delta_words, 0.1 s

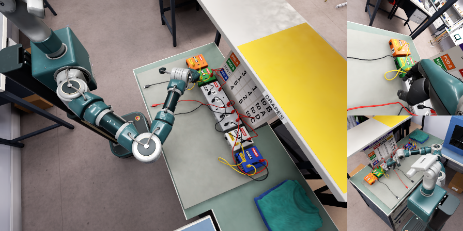R 42 761 498, 6 100 -4, 44 1 90, 13, tips 15 27 124, 15 67 126, 6 44 74, -10 40 66, -22 39 59. Base. Camera 1723, -5 92 38, 100 5 0

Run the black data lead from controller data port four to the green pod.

R left 26 down 6 near 30 tipaway 3 ccw 9 tipleft 10 close 1t500500500i500499499m500500500r500500500l500501501 B500500500
